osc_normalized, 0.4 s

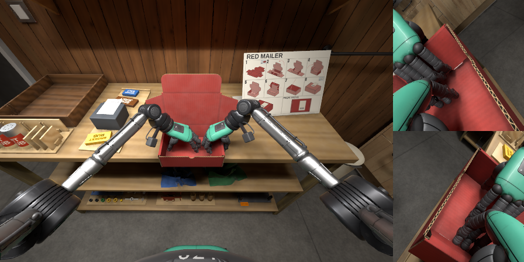R 468 -82 890, 0 -11 -99, 1 99 -11, 37, tips 15 21 124, 21 73 125, 4 74 125, -12 71 122, -28 72 109. L 480 54 879, 6 4 -100, -1 100 4, 96, tips 15 11 123, 21 -104 125, 4 -104 125, -13 -105 122, -28 -103 103. Base. Head 0 45. Camera 96 0 1402, 68 0 -73, 0 -100 0

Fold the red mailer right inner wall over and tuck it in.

[0.000, -0.020, -0.006, 0.000, 0.000, 0.000, 0.54, 0.007, 0.044, -0.005, -0.005, -0.021, 0.000, 0.000, -0.013, 0.002, 0.000, -0.006, 0.001, 0.000, -0.013, 0.000, 0.000, 0.000, 0.000, 0.000, 0.000, 0.000, -1.00, 0.000, 0.000, 0.000, 0.000, 0.000, 0.000, 0.000, 0.000, 0.000, 0.000, 0.000, 0.000, 0.000, 0.000, 0.000, 0.000, 0.000, 0.000, 0.000, 0.000]
